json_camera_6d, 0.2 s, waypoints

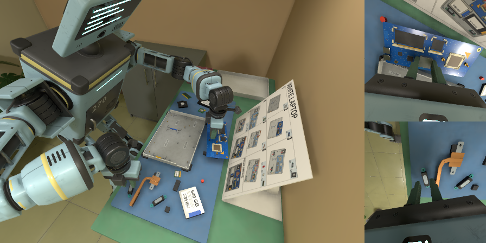R -192 223 616, 0 71 70, 100 4 -4, 23. L 142 54 785, -1 70 71, -12 70 -70, 30. Base. Camera 646, 1 -71 -71
{"right": {"position": [-0.192, 0.223, 0.616], "rotation": [0.059, -0.704, 0.708, 0.998, 0.045, -0.039], "gripper": 0.023}, "left": {"position": [0.142, 0.054, 0.785], "rotation": [0.992, 0.092, -0.084, -0.125, 0.705, -0.698], "gripper": 0.030}, "base": [0.000, 0.000, 0.000]}

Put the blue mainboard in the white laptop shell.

{"right": {"position": [-0.192, 0.223, 0.616], "rotation": [0.059, -0.704, 0.708, 0.998, 0.045, -0.039], "gripper": 0.023}, "left": {"position": [0.114, 0.057, 0.769], "rotation": [0.968, 0.181, -0.173, -0.251, 0.687, -0.682], "gripper": 0.021}, "base": [0.000, 0.000, 0.000]}
